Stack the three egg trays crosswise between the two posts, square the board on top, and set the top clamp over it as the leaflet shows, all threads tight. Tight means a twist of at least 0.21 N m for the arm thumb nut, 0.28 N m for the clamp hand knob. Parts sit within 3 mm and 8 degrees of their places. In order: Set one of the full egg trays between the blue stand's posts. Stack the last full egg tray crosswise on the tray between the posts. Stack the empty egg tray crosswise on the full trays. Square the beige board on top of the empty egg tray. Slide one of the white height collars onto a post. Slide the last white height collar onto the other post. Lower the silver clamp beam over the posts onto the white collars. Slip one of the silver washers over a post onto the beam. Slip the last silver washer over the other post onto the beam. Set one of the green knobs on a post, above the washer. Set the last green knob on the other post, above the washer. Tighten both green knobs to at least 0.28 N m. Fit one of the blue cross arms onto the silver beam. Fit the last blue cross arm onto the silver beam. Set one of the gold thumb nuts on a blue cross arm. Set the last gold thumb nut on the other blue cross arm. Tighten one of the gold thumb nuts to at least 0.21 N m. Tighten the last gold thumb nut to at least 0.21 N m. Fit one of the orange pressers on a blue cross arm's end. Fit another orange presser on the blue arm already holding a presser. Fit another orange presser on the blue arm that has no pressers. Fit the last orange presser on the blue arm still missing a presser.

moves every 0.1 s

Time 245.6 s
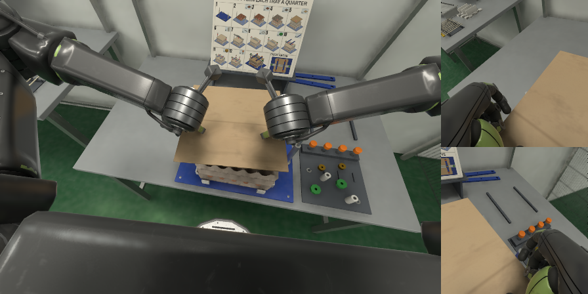C559 R543604325481595525591508540030t516516607i516578607m506544575r490540566l479539560e600537298 L479603332524595521581493442030t516484607i516422607m506456574r490460566l478461560e418535317

R495503501 L508503501
R498508502501499500500 L511508504500504500500
R502515504501501500500 L515516508500505500500
R505521506500501501500 L519522511501505499500i503517494
R507528508500502501500 L522529515500506498500
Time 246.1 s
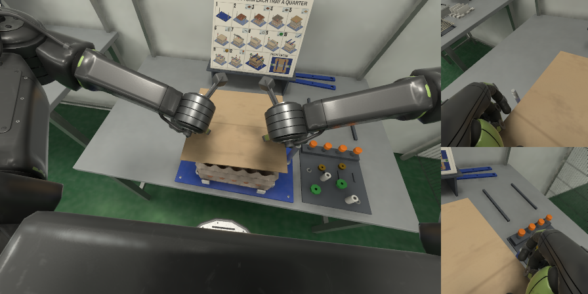C559 R547612328482595525593508536030t516516607i516578607m506544575r490540566l479539560e602541298 L483612338524595520579493439030t516484607i516422607m506456574r490460566l478461560e421539319

R508531509501502500500 L523532516500507499500
R504531507501501500500 L519532512500506499500
R499527504501500500500 L514528505
R495520501 L510521500501503499500
R493513499 L507513497501503499500
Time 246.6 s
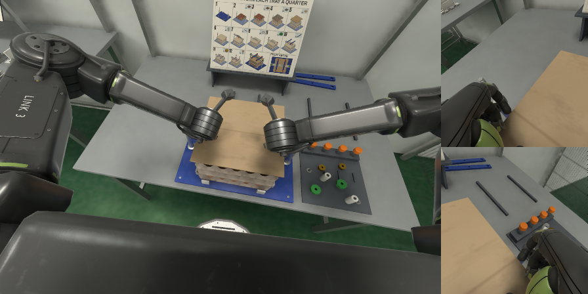C559 R552628330484595526595507532030t516516607i516578607m506544575r490540566l479539560e602550298 L488627343525595519576493436030t516484607i516422607m506456574r490460566l478461560e427548321

R492506500t501500500 L506506496
Ri503483495
hold
hold
R492501499 L507501496
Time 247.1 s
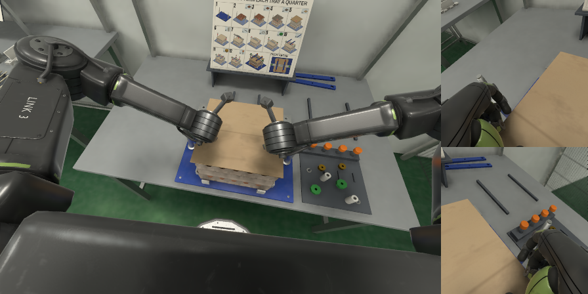C559 R551629330484595526595507532029t516516607i516578608m506544575r490540566l479539560e602552298 L487628343525595519576493435030t516484607i516422607m506456574r490460566l478461560e427550321

R492504499500498501500i503484494 L507505496
R492505500t499500500 L507506496i503516495
R492504500 L507505497499502498500t499500500
R493500500498497503500 L507501497496502497500
R494497501495497506500 L506497498493503496500
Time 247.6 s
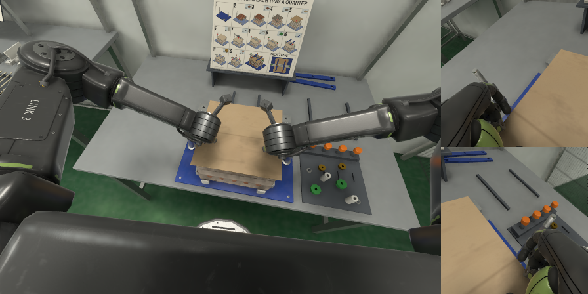C559 R551632329482596523594510532029t516516607i516577608m506544575r490540566l479539560e602553298 L487631343527595515576489436030t516484607i516422607m506456574r490460566l478461560e427552321

R495494501492497509500 L505495498491503495500
R496494500490497510500 L504495498489503495500
R498494500493497508500i503485494 L502495499491502495500
R501496499496497505500i503487495 L499496499495502496500i503514495
R503497499 L496498499
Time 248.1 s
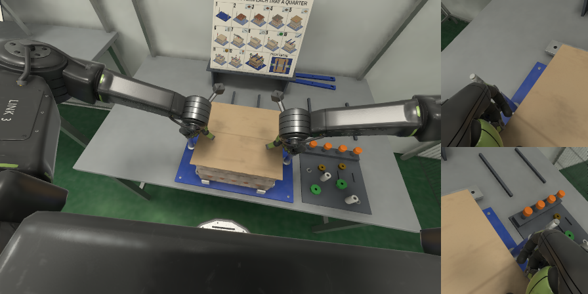C559 R553631329469595510591526531026t516516607i517571605m506544575r490540566l479539560e609551292 L486630343534594502574475438026t516484607i517429606m506456574r490460566l478461560e420550319

R504497499i502492497 L495498499499502499500i502508497
R502497498i501495499 Li501504498
Ri500499501 Li500500499
R500498499500500500500i498509504 Li498491503
Ri497512504 L499499499i497489504
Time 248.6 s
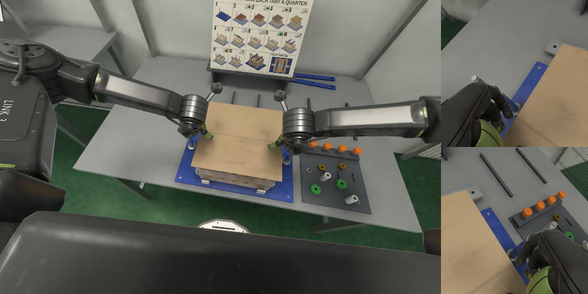C559 R554630329469594510591526532026t516516607i518570606m506544575r490540566l479539560e611550291 L485630343534594500573474437026t516484607i517430605m506456574r490460566l478461560e418549318

Li498490503
Ri499505501
Ri500502500 L498499499
Li499498501
Li499497501
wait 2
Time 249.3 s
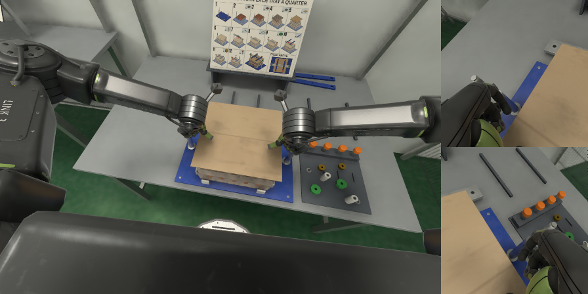C559 R554630329469594510591527532029t516516607i516578607m506544575r490540566l479539560e611550291 L485630343534594500573474436030t516484607i516423608m506456574r490460566l478461560e418549318

R497504498 L499502497500499501500
R495507497 L501504494500498502500i500498499
R492505498 L504504494
R491501500 L507501496i500500499
R493500501 L507500499i500501500
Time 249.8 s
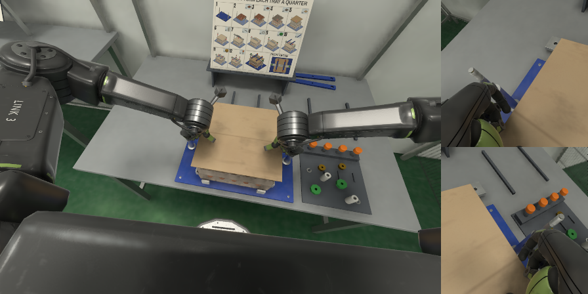C559 R551633329469595510591526532030t516516607i516578607m506544575r490540566l479539560e608552293 L487632341532595501574475438030t516484607i516421607m506456574r490460566l478461560e421551319

R496499502 L506499500
R498499503 L503499502
R499499504i500499500 L502499503i500502500
Ri500498500 L502499502i500503500
L501499500
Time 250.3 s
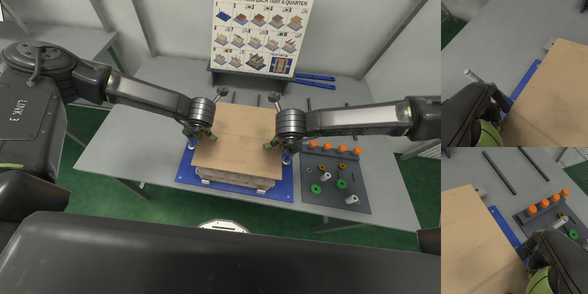C559 R551633330469595510591526532030t516516607i516579607m506544575r490540566l479539560e608552294 L488632343532595501574475438031t516484607i516420607m506456574r490460566l478461560e422551320

R501499499 L498499500i500504500
R504499499i500497500 L496499500
R507499498 L494499500
R507499498i500499500 L493498500i500502500
R504499498i500501500 Li500499500
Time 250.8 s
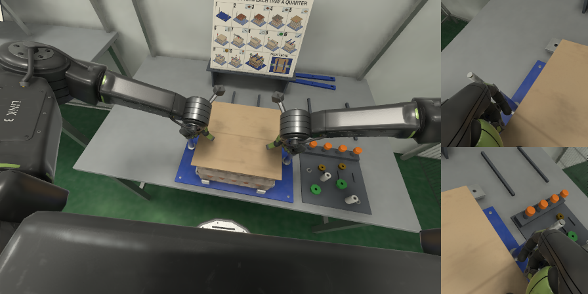C559 R553633330469594510591526532029t516516607i516577608m506544575r490540566l479539560e610552292 L486631343532595501574475438029t516484607i516424608m506456574r490460566l478461560e420550319

L498499499
hold
L499500499499500500500i500499500
hold
L500499500500500500500
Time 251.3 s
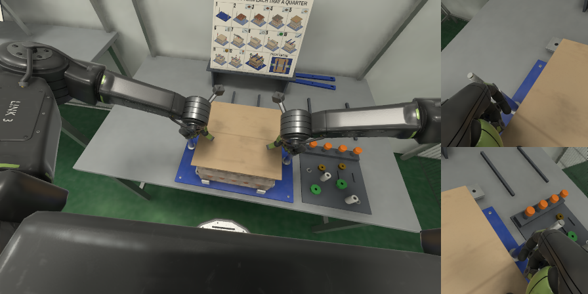C559 R553633330469594510591526532030t516516607i516578608m506544575r490540566l479539560e610552292 L485632343532595500574474438030t516484607i516422608m506456574r490460566l478461560e420550319

hold
R497499499e495497504 L501498498
R494499499 L502498497
R492499500 L504499497
R493499500 L506500497
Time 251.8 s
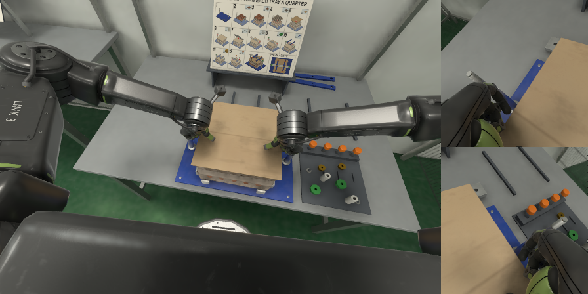C559 R551633330469595510591526532030t516516607i516578608m506544575r490540566l479539560e608552293 L487632342532595500574475438030t516484607i516422608m506456574r490460566l478461560e421551319

R496499500 L506499499
L505499500
R499499500
R500499500i500498500
R502499500 L499499499i500503500
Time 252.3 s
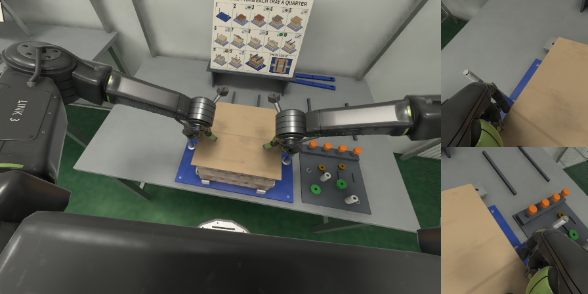C559 R551633330469595510591526532030t516516607i516579608m506544575r490540566l479539560e607552294 L488632343532595500574475438031t516484607i516420608m506456574r490460566l478461560e423551320

R505499499i500497500 L496499500
R507499498 L494499500i500503500
R507499498i500499500 L493499500i500502500
R504499498i500501500 L495498500i500500499
Li500499500
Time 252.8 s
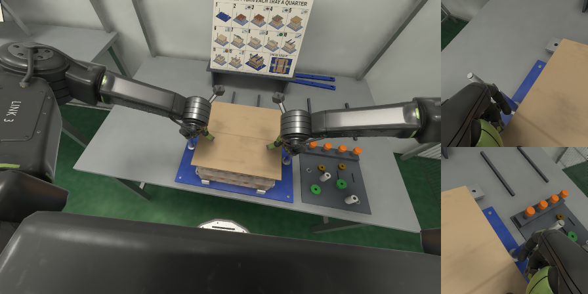C559 R554633330469594510591526532029t516516607i516577608m506544575r490540566l479539560e610551292 L486632343532595500574475438029t516484607i516423607m506456574r490460566l478461560e420551319

hold
hold
R497499499 L501500499
R493499499 L502500498
R492499499 L504499497
R493499500 L506499497
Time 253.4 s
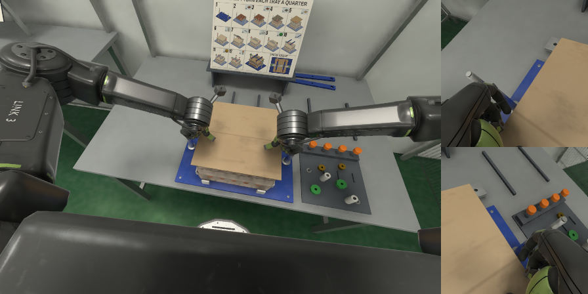C559 R551633330469595510591526532030t516516607i516578608m506544575r490540566l479539560e608552293 L487632342532595500574475438030t516484607i516422608m506456574r490460566l478461560e421551319

L506499498
R498499500 L505499499
hold
R499499500i500498500
R502499500 L498499499i500503500
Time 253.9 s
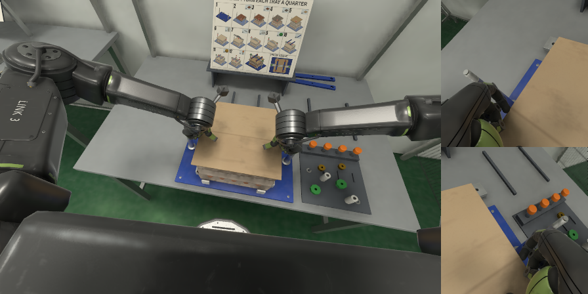C559 R551633330469595510591526532030t516516607i516579608m506544575r490540566l479539560e607552294 L488632342532595500574475438031t516484607i516420608m506456574r490460566l478461560e422551320

R505499499i500497500 L495499500
R506499498 L494499500i500503500e497496499
R506499498 L494499500
R505499498i500501500 L495499500i500500499
Li500499500
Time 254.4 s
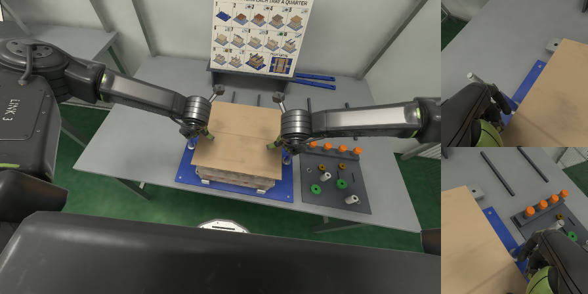C559 R554633330469594510591527532029t516516607i516577608m506544575r490540566l479539560e610551292 L486631343533595500574475438029t516484607i516423607m506456574r490460566l478461560e420549319

L499499499
hold
R499498499 L500498499
R499493499 L500493499
R500486499 L500486499
R500477499501500499500 L499477499501500501500
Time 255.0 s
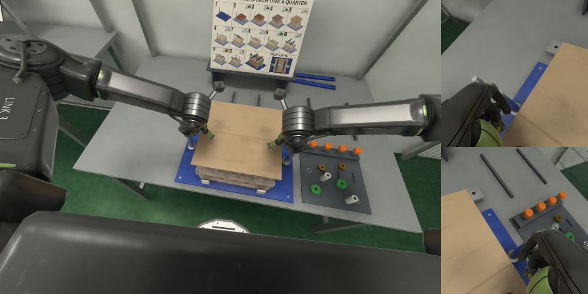C559 R554629330469595510591526532030t516516607i516578608m506544575r490540566l479539560e610550291 L486627343532595500574475438030t516484607i516422608m506456574r490460566l478461560e420548319

R499469499501500497500 L499469499502500503500
R499465499502500494500 L500465499504500505500
R499465499503500493500e493477505 L500466498505500506500
R499473499502500494500e492482505 L500473498504500505500
R499483499501500495500 L500482499503500503500
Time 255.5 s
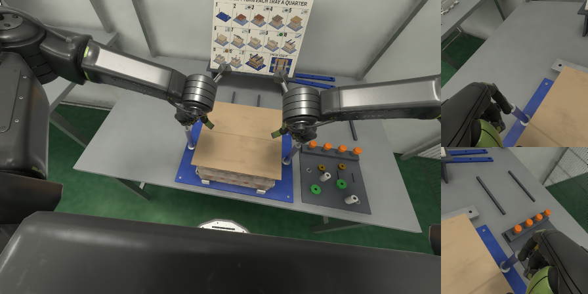C559 R554613330478597514593516533030t516516607i516578608m506544575r490540566l479539560e608540293 L485612343524597507576486436030t516484607i516422608m506456574r490460566l478461560e421538319

R500491499 L500491499
hold
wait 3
R499499499
R498500499
hold
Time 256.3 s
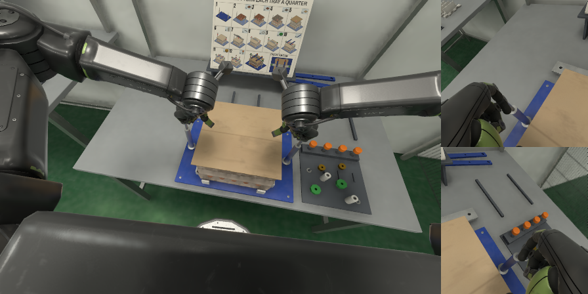C559 R554612330480597514593515533030t516516607i516578608m506544575r490540566l479539560e608539293 L485610343524597508576486436030t516484607i516422608m506456574r490460566l478461560e422537319

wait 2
Rt501500501i500501502
Rt502496508i499507510
Rt503487515i499517516
Rt498478515i500521513
Rt498477508i500516506
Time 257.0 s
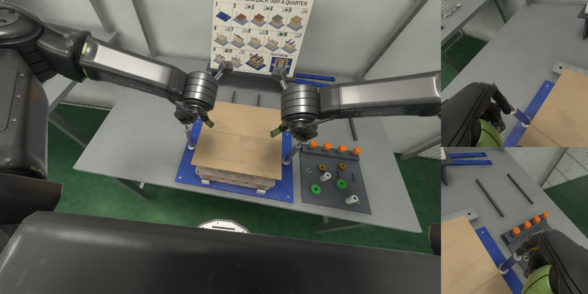C559 R554612330480597514593515533057t517499623i515599624m506544575r490540566l479539560e607539293 L485610343524597508576486436030t516484607i516422608m506456574r490460566l478461560e422537319

Rt499485502
Rt499494499i500505499
Rt499497499
hold
hold
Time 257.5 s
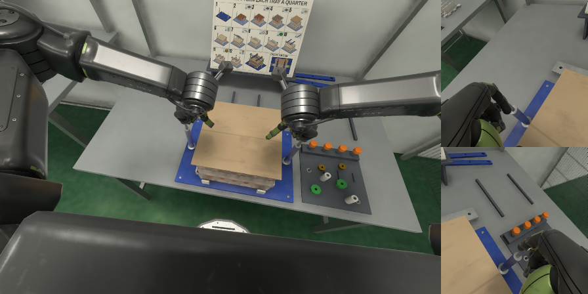C559 R554612330480597514593515533072t515488623i515606623m506544575r490540566l479539560e607539293 L485610343524597508576486436030t516484607i516422608m506456574r490460566l478461560e422537319

R500496499t500510502i500490502 L499491499i500501500
R500494499500503500500t500518502i500481502 L495483500500501501500t500497500i500504499m500500499r500500499l501500499
R499495498500518500500 L479484502500505502500t500499500i500501500m500500501r500500501l501500500
R498498498500533500500t500512500i500487500e479501516 L460490505500509504500t501495499i501504499m500500499r500500499l500500499
R497500498500541500500t500510500i500488500e473495518 L444496508501512505500t501500499i500499500m500500501r500500501l500500501
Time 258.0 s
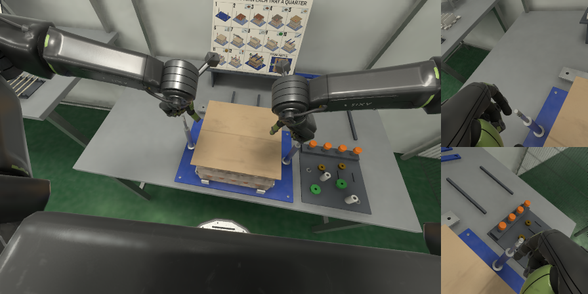C559 R553611330485597520599515501043t515506625i515585625m506544575r490540566l479539560e603539297 L473604345520598506570490429025t516481607i517425607m506456574r490460566l479461559e412533314

R496499499500542499500t500513500i500488500e473487516 L436498509501513505500
R497498499500542499500t500512500i500490500e476490513 L433498508500514505500t500502500
R499498498500542500500t500509500i500495500e481491509 L434498508500515506500
R500499498500542500500t500502499i500494499m500500499l500500499 L436498509501515507500
R500499499500543500500t501515497i502480496m500500497r500501498l500500498e491502505 L436498509501514507500
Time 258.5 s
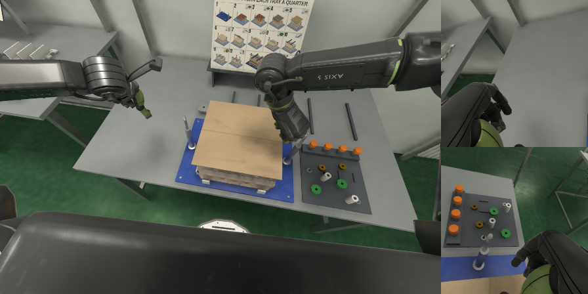C559 R554610330505597524569514429023t515520624i515572625m506543574r490540566l479539560e593535303 L438604350511599502549496413027t516483606i516424607m506456575r490460567l479461560e384536290

R500500499500542501500t500504499i500495499m500500499r500501500l500500499 L436499509500514506500
R500499500500542501500t501517497i502486497m500500498r500500498l500501498 L436498509500514506500
R500500500500542500500t500493501i499511502m500500502r500500501l500500501 L441498507501513506500
R500499500500540500500 L450498506501511506500
R501492500500528501500t499489502 L464498504501508504500
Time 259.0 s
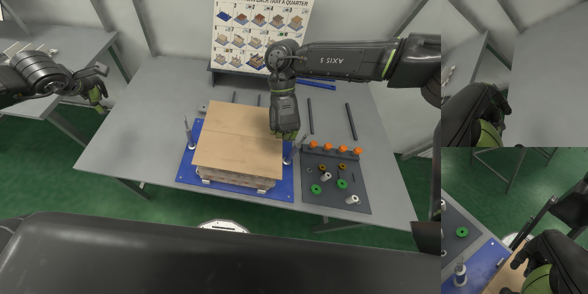C559 R554610330520597514501514401019t516523624i516571625m506543574r490540565l478539559e593538303 L406604354501600500529500404027t516483606i516424607m506456575r490460567l479461560e372545267

R504486498500516501500r500500501 L477498502500505503500
R517490492499516501500 L489498501500503502500
R532500484498522502500
R544511478498527502500
R550519475499528502500
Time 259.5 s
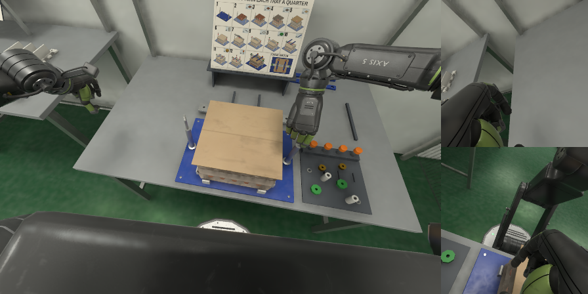C559 R568610322521598503461511408023t515520625i515572625m506543574r490540566l478539560e607539294 L402604355500600500525500403027t516483606i516424607m506456575r490460567l479461560e371546264

R552523474499528502500 L501499498
R552524473498528502500
R552524473498528502500
R552524473498528502500
R552524474498528502500
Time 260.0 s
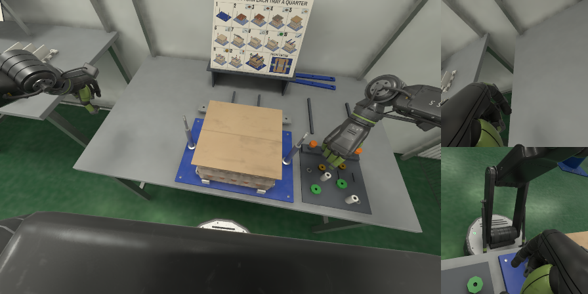C559 R596624308515598490420506441023t515520625i515572625m506543574r490540566l478539560e628547269 L401604355500600500525501403027t516483606i516424607m506456575r490460567l479461560e371546264

R552525474498528502500
R551526474498528502500
R550528474498529502500
R546532476498530502500
R540538479498530502500
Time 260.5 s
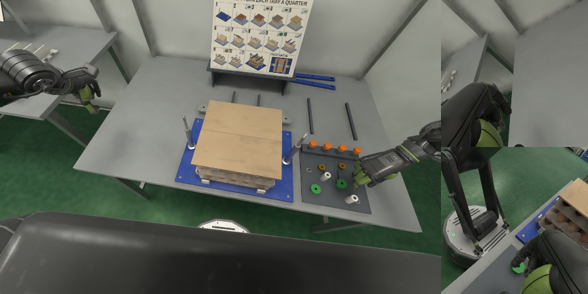C559 R622640294502598480400500493023t515520625i515572625m506543574r490540566l478539560e634553250 L401604355500600500525501403027t516483606i516424607m506456575r490460567l479461560e370546264

R525542487499526501500
R509541496499520500500e497514510
R500532499500512500500e496510512
R499520500501505500500e497509509
R499509499
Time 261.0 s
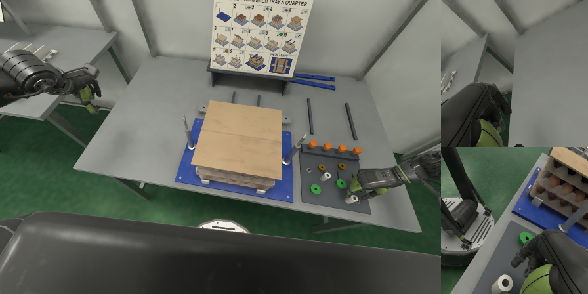C559 R626657292496598479402499519023t515520625i515572625m506543574r490540566l478539560e633559252 L401605355499600500525500403027t516483606i516424607m506456575r490460567l479461560e371546264

hold
hold
hold
R500505499499500499500
R501510499
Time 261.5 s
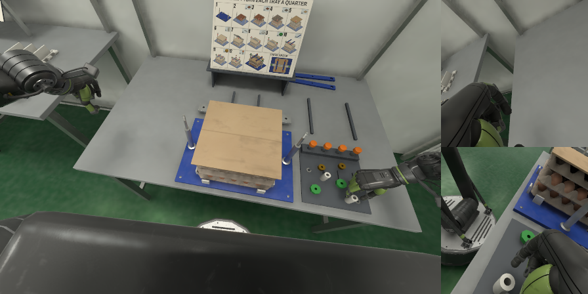C559 R626659292496598479402500519023t515520625i515572625m506543574r490540566l478539560e633560253 L401604355500600500525501403027t516483606i516424607m506456575r490460567l479461560e371546264

R501513499
R500512499 L500499499
R500507499
hold
hold
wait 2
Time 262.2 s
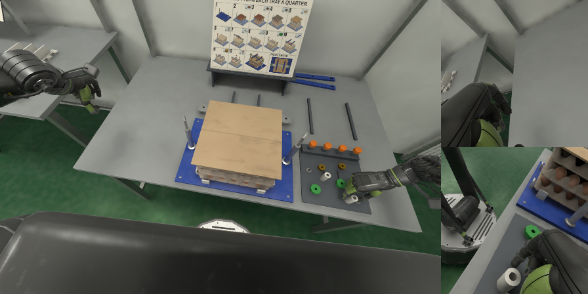C559 R627663292497598479402501519023t515520625i515572625m506543574r490540566l478539560e631564256 L401604355500600500525501403027t516483606i516424607m506456575r490460567l479461560e371546264

hold
R500498500
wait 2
R500499499
hold
Rt500507500i500490500
hold
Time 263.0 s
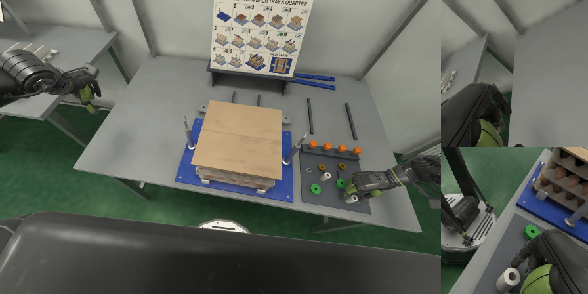C559 R627663292497598479402501519017t515523625i515568626m506543574r490540566l478539560e631563256 L401604355500600500525501403027t516483606i516424607m506456575r490460567l479461560e371546264

Rt500507500i500495500
Rt500505500i500497500
Rt500501500i500499500
Rt500504499i500494499m500500499r500500499l501500499
Rt501506498i501492498m500500497r500500497l501500497
Rt500504499i500496499
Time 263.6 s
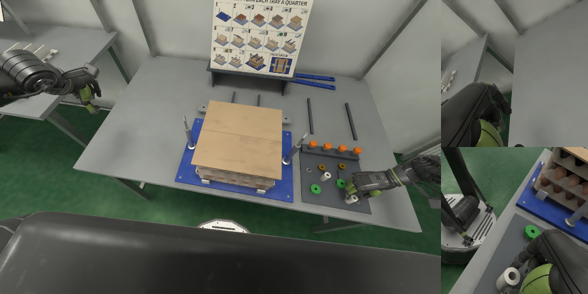C559 R627663292497598479402501519010t515528624i515563625m506543573r490540565l479539559e631563256 L401604355500600500525501403027t516483606i516424607m506456575r490460567l479461560e371546264

Rt500505499i500495499m500500497r500500497
Rm500500497r500500497l500501498
R500495499i501495499m500500497
R500487499t500506499m500500497r500501498l500501498
R500475500i501494499
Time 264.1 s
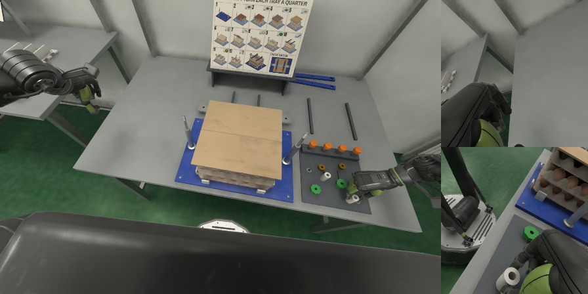C559 R627661292497598479402501518010t515528624i515563626m506544569r490540561l479540555e632562254 L401604355500600500525501403027t516483606i516424607m506456575r490460567l479461560e370546264

R500462499r500501498
R499449500i501494498m500500499
R497439501499500499500l500501499
R486438504m500501499
R470446510t501508498i501493498m500501499
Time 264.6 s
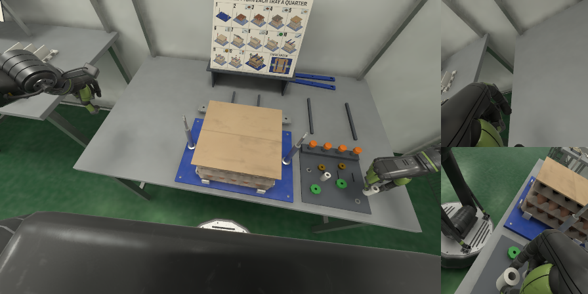C559 R624634293497598479402501519010t515528625i516563625m506544567r490541559l478541554e636551240 L401604355500600500525501403027t516483606i516424607m506456575r490460567l479461560e370546264

R456457517t501510497i501491497m500501498r499501498l500500499
R446469521t501511497i501490497m500500497l500500498
R440478522m500500497r500501498l500501498
R437485522r500501498e497494527 Le500501500
R436488523e494492534
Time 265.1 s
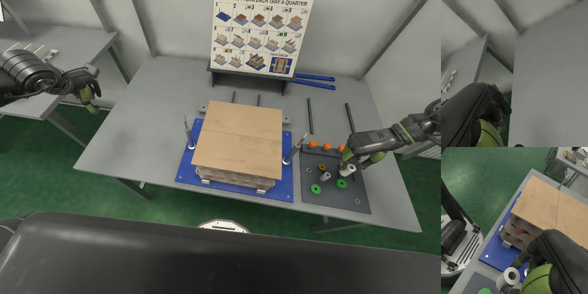C559 R595618304498597478402502518010t515529624i515562625m507545563r490543557l478542552e635549246 L401604355499600500525501403027t516483606i516424607m506456575r490460567l479461560e371546264

R438489523
R437489522501500501500
R437489522
R437490523
R437490523e474490549
